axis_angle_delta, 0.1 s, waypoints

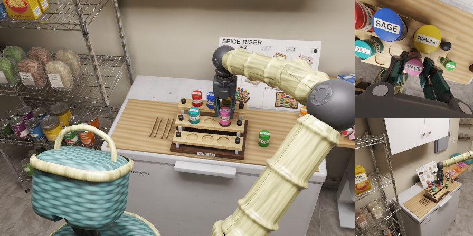R 724 -267 169, -1 0 -100, -11 -99 0, 39. Camera -277 -271 1077, 72 14 -68, 11 -99 -8

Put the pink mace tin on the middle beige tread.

position: 0.0 -0.1 -0.4; rotation: -0.28 -0.96 -0.08 0.5; gripper: 3.6
